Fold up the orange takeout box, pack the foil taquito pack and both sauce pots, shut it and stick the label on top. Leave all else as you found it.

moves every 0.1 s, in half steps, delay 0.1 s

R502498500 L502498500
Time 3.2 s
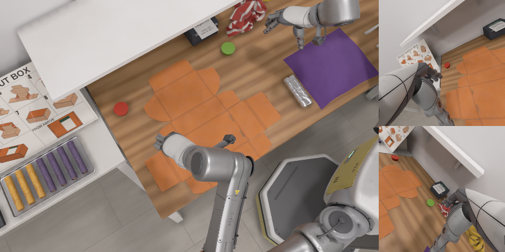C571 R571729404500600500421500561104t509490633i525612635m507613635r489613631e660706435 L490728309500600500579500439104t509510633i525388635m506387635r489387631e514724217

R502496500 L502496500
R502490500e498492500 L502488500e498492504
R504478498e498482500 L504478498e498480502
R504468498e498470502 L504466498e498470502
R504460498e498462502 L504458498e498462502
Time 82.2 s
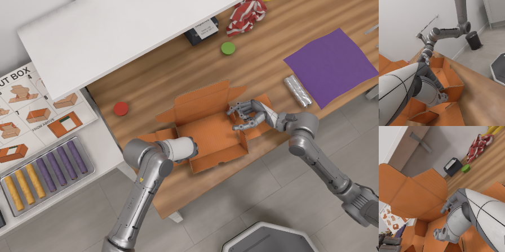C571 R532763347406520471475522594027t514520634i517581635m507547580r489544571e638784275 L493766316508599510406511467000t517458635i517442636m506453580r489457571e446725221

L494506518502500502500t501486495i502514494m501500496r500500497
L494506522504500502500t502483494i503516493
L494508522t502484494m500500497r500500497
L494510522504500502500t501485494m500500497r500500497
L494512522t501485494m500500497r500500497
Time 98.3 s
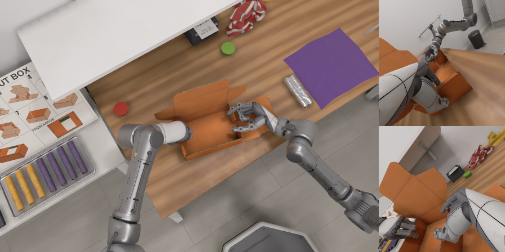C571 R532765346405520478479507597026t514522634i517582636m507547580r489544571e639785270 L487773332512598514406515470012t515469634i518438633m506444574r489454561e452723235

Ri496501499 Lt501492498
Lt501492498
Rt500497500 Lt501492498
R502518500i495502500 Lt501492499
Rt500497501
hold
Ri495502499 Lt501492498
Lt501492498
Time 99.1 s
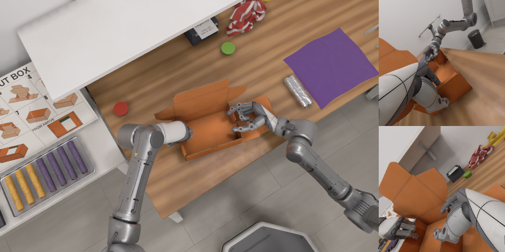C571 R532765347405520478479507597028t514520634i517581636m507547580r489544571e639785270 L487773332511598514406515470011t515469635i518438633m506444574r489454562e452723235

Lt501492498
Ri494502499 Lt501492498
Lt501492498
Lt501492498
Lt501492498
Ri494502500 Lt501492498
Lt501492498
Lt501492499
hold
Lt501492498
Lt501492498
Lt501492498
Lt501492498
Lt501492498
Lt501492498
Rt500498499 Lt501492498
Ri495501498 Lt501492498
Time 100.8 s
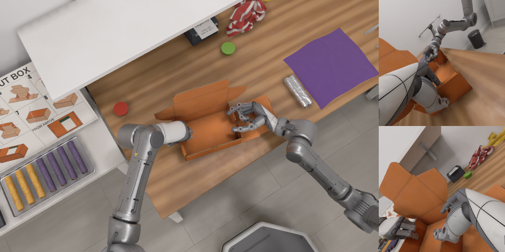C571 R532765347405520478479507598028t514520634i516581636m507547580r489544571e639785270 L487773332511598514406515470011t515469634i518438633m506444574r489454562e452723235

Lt501492499
hold
Lt501492498
Ri494503500 Lt501492498
Rt499497501 Lt501492498
Lt501492498
Lt501492498
Lt501492498
Lt501492498
Lt501492498
Rt500500501i496501500 Lt501491498
R500508498496504498500t501505500i499497500e502500496 L488518492t501486497i500505499
R498492496498506498500t501506500i500495500e496502496 L486510490t502483496i501507498
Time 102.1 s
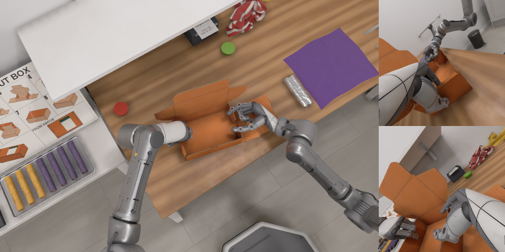C571 R532765347405520478479507597028t514520634i516581635m507547580r489544571e639785270 L487773332511598514406515470011t515469634i518438633m506444574r489454562e452723235

R506472500502500500500t501507500e510496514 L486508490t502483495i501507498r500500499
R518456502506490500500t501505500i500495500 L490508490t502483495
R530464506514484496500t501504500i500495500 Lt501484495m500503499
R536480510524482492500t500505499i500495499 Lt501484495
R536494510532482490500t501511497i501489497m500500497r500500497 Lt501484495
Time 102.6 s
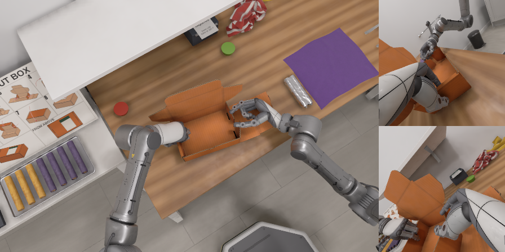C571 R534759347406523475475502597016t515529634i517575636m507547580r489544571e646782277 L486773331512598513406515470006t516466634i519444631m506445573r489454561e451723234

R534498510534482490500t501515496i501486496 Lt501484495
R534500510534480490500t500511497m500500496r500500497 Lt501485496
R534500510536480490500t498489503i499508503m500500502r500500503 Lt501485496
R534502510536480490500t497484504 Lt501485496m500502500
R534500510536482490500t498487503 Lt501486496i500503499m500502500
